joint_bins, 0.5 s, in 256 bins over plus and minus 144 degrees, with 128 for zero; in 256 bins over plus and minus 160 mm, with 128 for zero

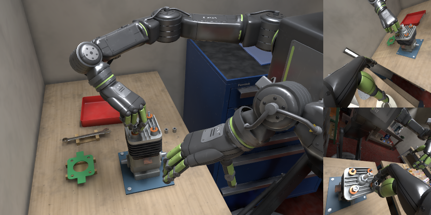R joints 93 31 -95 59 133 -98 -103, 504 -167 205, -3 5 -100, -69 72 6, 4, tips 17 38 124, 25 56 125, 6 57 125, -10 42 56, -22 42 51. L joints 101 50 -87 118 83 -65 33, 453 112 276, 0 0 -100, -78 62 0, 96, tips 15 12 123, 21 -106 124, 4 -106 125, -13 -107 122, -28 -104 102. Torso joints 431. Base. Camera 667 438 706, -31 -76 -57, -93 38 0

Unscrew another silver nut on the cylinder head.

128 121 126 118 126 117 113 0 128 128 128 128 128 128 128 128 128 128 128 128 128 128 128 128 128 128 128 128 128 128 255 128 128 128 128 128 128 128 128 128 128 128 128 128 128 128 129 128 128 128
